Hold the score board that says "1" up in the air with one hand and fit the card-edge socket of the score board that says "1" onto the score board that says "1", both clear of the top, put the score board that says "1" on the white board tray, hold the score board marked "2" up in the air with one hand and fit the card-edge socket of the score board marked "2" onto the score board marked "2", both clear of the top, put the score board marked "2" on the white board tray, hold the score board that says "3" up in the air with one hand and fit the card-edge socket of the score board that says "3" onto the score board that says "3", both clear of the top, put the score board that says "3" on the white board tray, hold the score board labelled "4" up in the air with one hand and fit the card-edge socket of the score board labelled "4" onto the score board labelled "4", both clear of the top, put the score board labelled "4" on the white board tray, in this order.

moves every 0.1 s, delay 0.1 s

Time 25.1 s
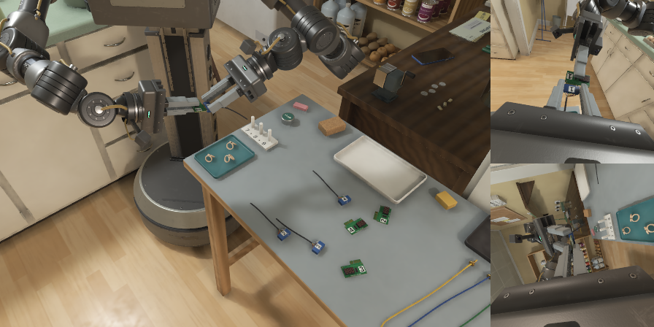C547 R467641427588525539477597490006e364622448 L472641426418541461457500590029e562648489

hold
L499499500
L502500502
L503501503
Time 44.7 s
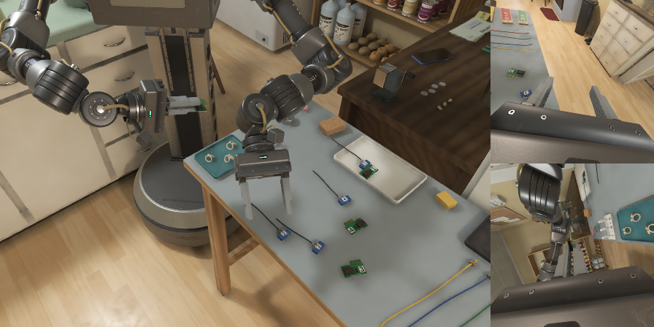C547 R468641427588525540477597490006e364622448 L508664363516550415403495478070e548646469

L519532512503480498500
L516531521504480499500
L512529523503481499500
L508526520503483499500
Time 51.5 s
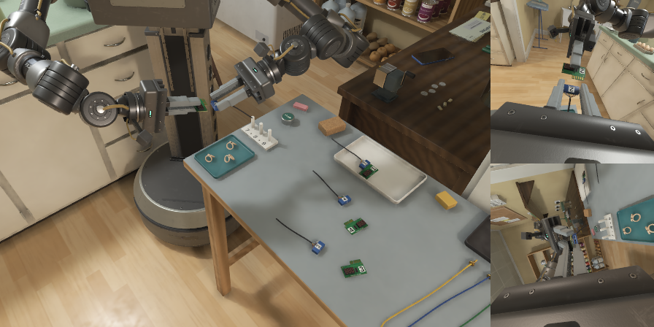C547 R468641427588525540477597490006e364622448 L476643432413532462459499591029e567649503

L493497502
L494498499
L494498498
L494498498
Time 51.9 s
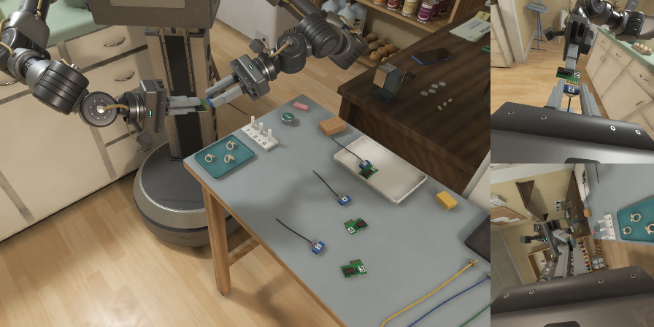C547 R468641427588525540477597490006e364622448 L473641432413531462460499592029e566649501

L493498497
L492497497
L492497496
L492497497
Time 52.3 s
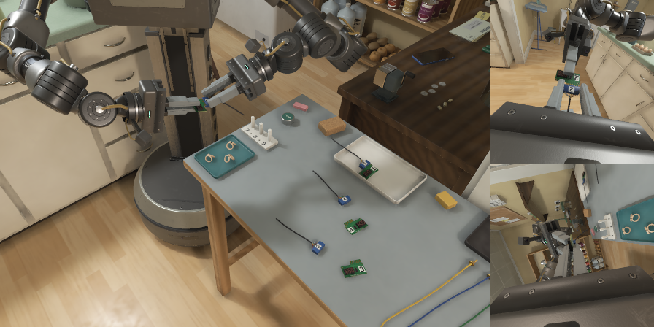C547 R467641427588525539477597490006e364622448 L471641431413531462460499592029e565649499

L493498497
L496499499
L500499501e497505502
L503500502
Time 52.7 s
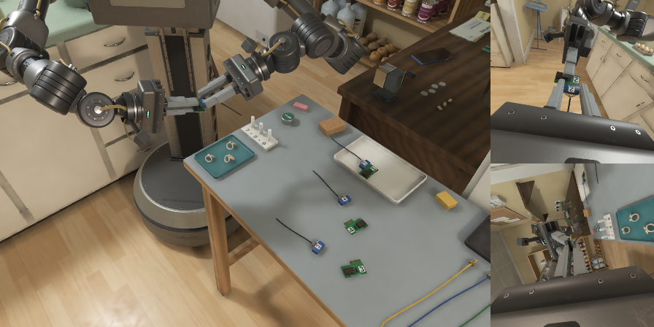C547 R467641427588525540477597490006e364621448 L470640431413532462460499592029e564650498

L504501502
L503501501
L502501501
hold
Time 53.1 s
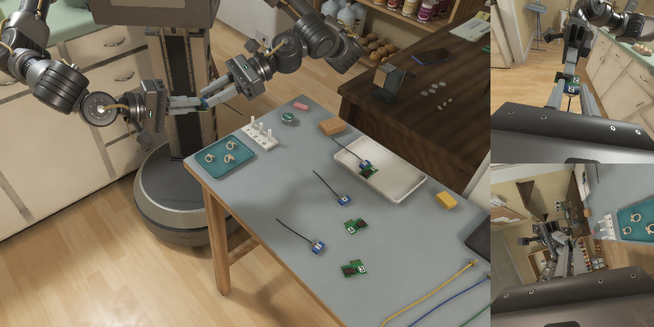C547 R468641427588525539477597490006e364622448 L471641431413531462460499592029e564651499

hold
R499500500500500500526
hold
hold
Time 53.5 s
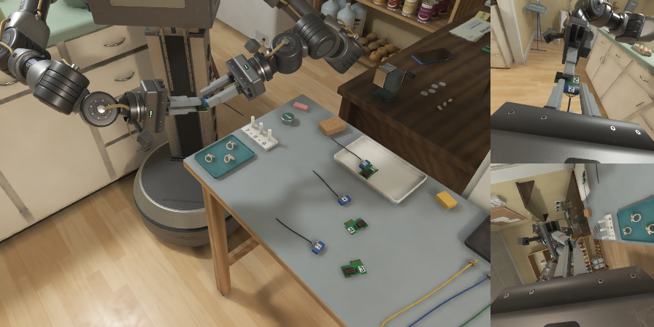C547 R468641427588525539477597490009e364622448 L471641431413531462460499592029e564651499

hold
L501500501
L508502504
L517504508500498500500
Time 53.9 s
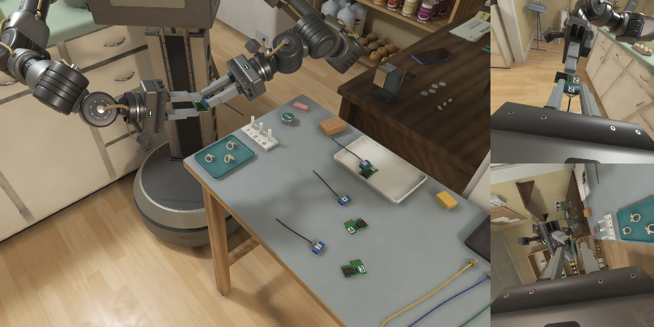C547 R468641427588525539477597490032e364622448 L471641432413531462460499592029e565650500

L526506509502493500500
R500499501 L531506509504488499500
L536507508505484498500
L539506507506482498500
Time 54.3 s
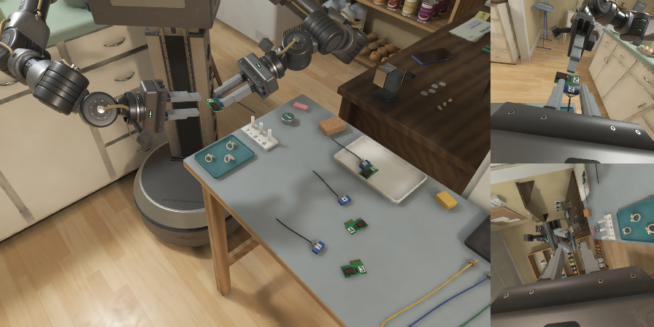C547 R468641427588525539477597490032e364622448 L483643435418533454450497586029e571647515

L541506507507481498500
L543506507507481498500
L544506506506480498500
L544506505506480498500
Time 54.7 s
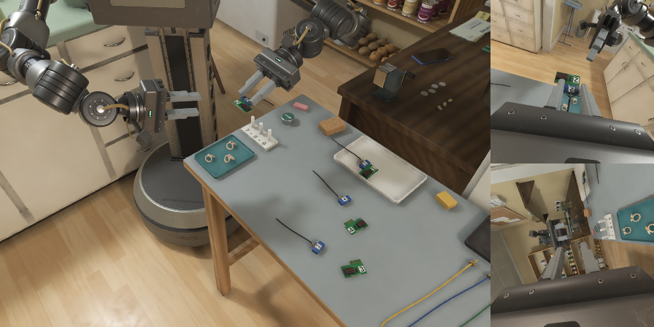C547 R468641427588525539477597490032e364622448 L497645437431539440432492573029e573645527

L543506506507480498500
L544507506507481498500
L544507505507481498500
L545506505506480498500
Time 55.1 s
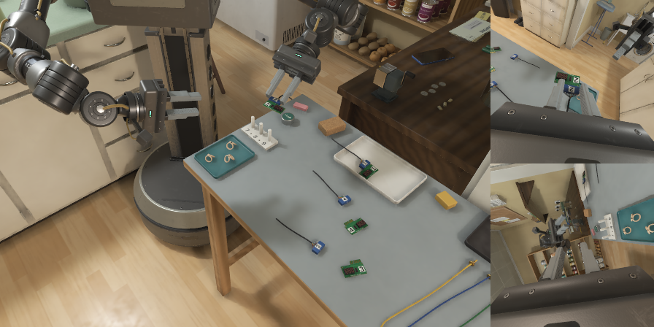C547 R468641427588525539477597490032e364622448 L517648440452548426413488549029e573642541

L544506505506480498500
L545507505507480497500
L545508505507480497500
L545508505507480498500
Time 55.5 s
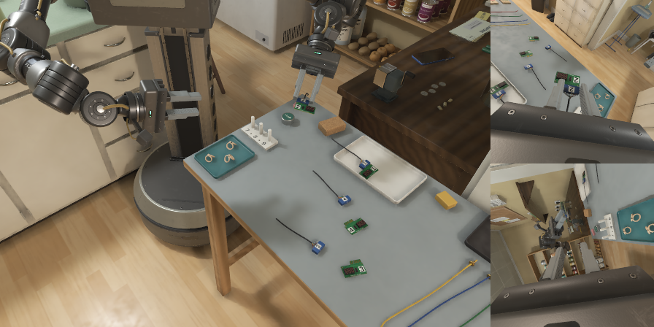C547 R468641427588525539477597490032e364622448 L532650442471554421404487526029e573640546

L545509505506480498500
L545509504506480498500
L545511504507480498500e510480504
L544513503507480498500e512475501
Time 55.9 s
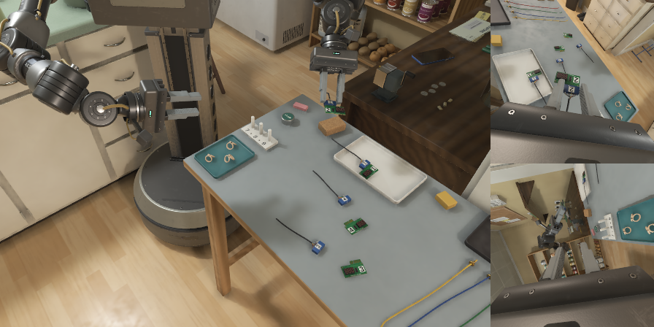C547 R468641427588525539477597490032e364622448 L550654443494562422401489499029e575636549

L542516502507480497500e511480496
L540520501506481497500e506488491
L535526499507481498500
L527531498507481498500
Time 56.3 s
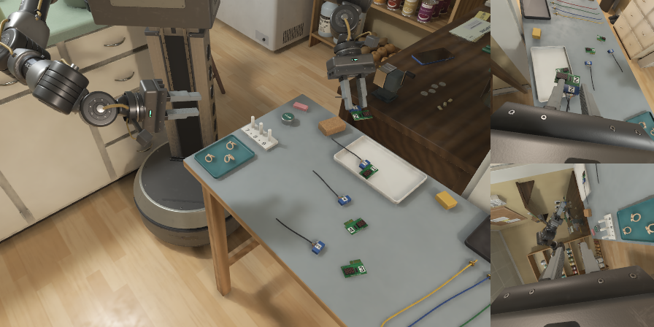C547 R468641427588525539477597490032e364622448 L569661444518569430405494469029e579628546

L517532497506482498500
L509530498505485498500
L504524500504489499500
L501517501502493499500e501501487
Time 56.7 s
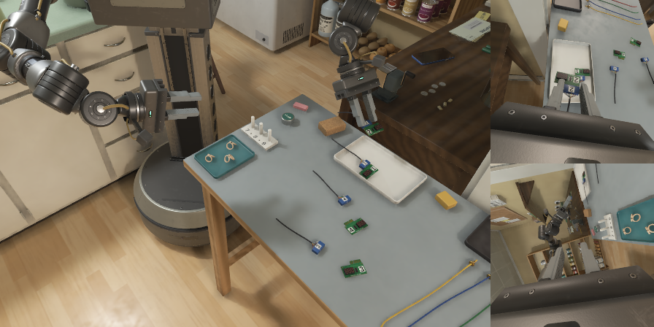C547 R468641427588525539477597490032e364622448 L575672443533573441414499450029e582624539

L500509501
hold
hold
hold
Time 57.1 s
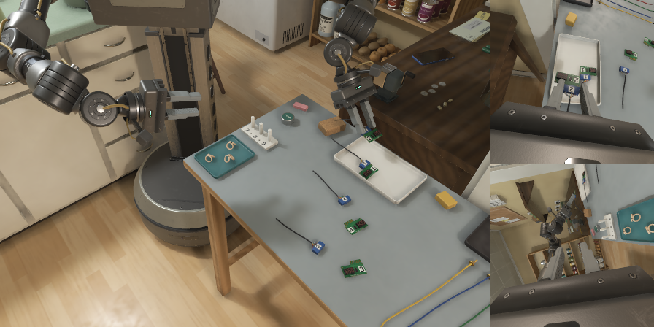C547 R468641427588525539477597490032e364622448 L576677443538574444417500444029e582625536

hold
L500500500
L500502500499500499500
L500504500495500497500
L500510499493500495500
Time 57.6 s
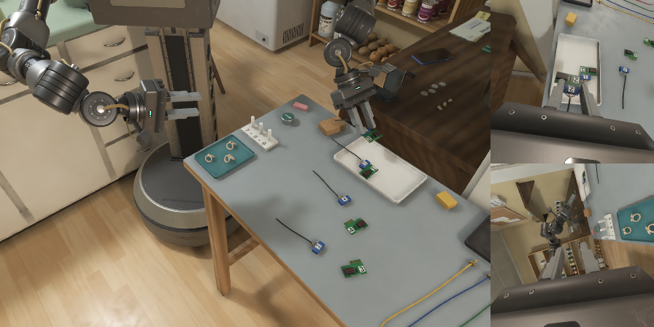C547 R468641427588525539477597490032e364622448 L576677443538573443417500444029e582626536

L502518497493500495500
L504524494494500496500
L505526491494500497500
L506522491495499497500
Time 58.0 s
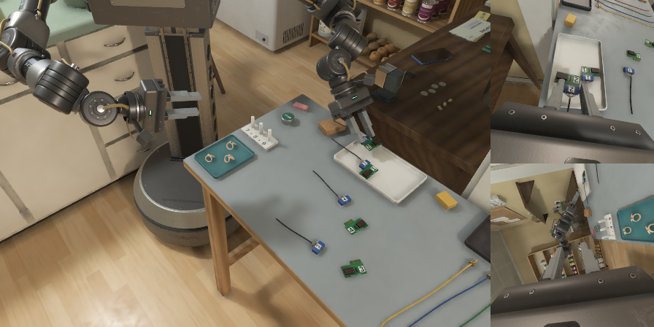C547 R468641427588525539477597490032e364622448 L577686440542565437417500444029e566651549

L505516493496499497500
L504510496
L502506498
L501502499
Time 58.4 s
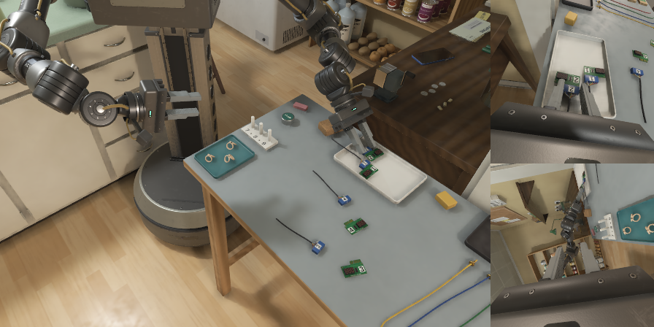C547 R468641427588525539477597490032e364622448 L579691438545562435418500443029e559658551

hold
hold
L500500500500500499515
hold
hold
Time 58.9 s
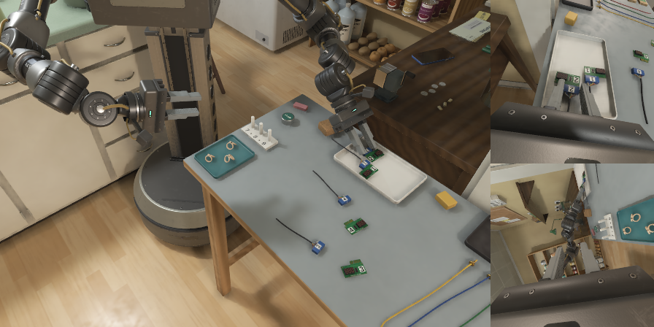C547 R468641427588525539477597490032e364622448 L579691438545562435418500443029e558658551

hold
hold
hold
L500498500
L500490500
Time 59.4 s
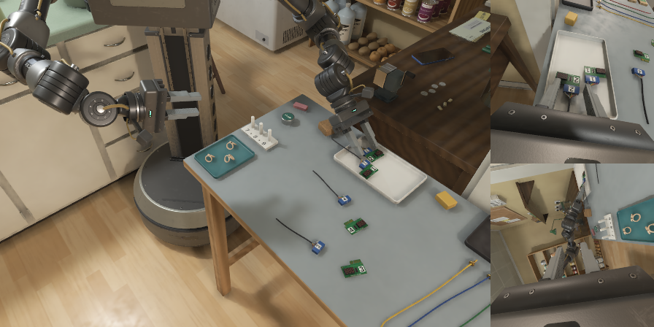C547 R468641427588525539477597490032e364622448 L579692438545561435418501443044e558658551

L500479499500501500500
L498468495500502500500
L496461488499504500500
L493460474499505500500
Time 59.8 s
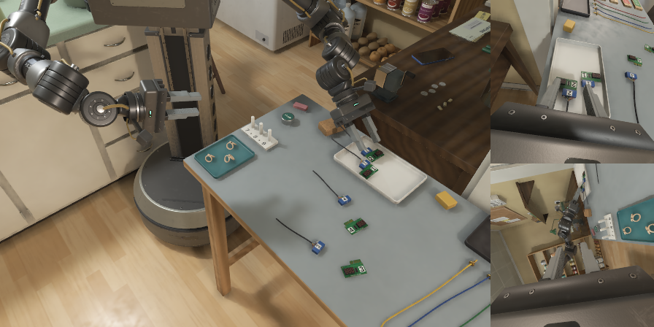C547 R468641427588525539477597490032e364622448 L579684438544561435417501444044e563654549

L490464462499506500500
L488474451499507500500
L486485447500507500500
L485494445499507500500e503495448
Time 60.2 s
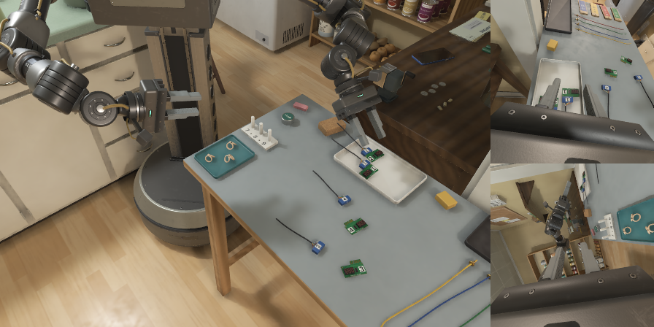C547 R468641427588525539477597490032e364622448 L575671424539560430413500451044e575641532

L485499444499507500500e493508453
L484507445499507500500
L484510444498507500500
L483515445498507500500
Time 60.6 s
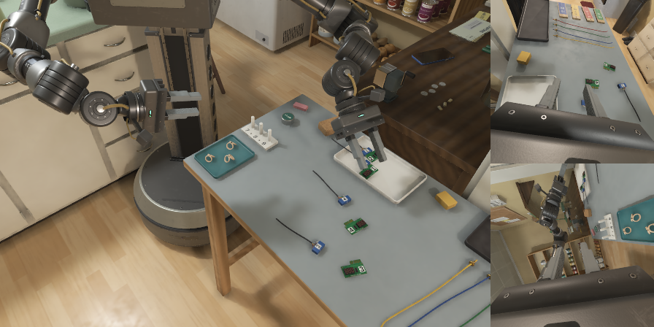C547 R468641427588525539477597490032e364622448 L569670402533559427409500459044e574642512

L484516446498507500500
L483518446498508499500
L483519447498508499500e474514461
L483519447498507499500e471512459
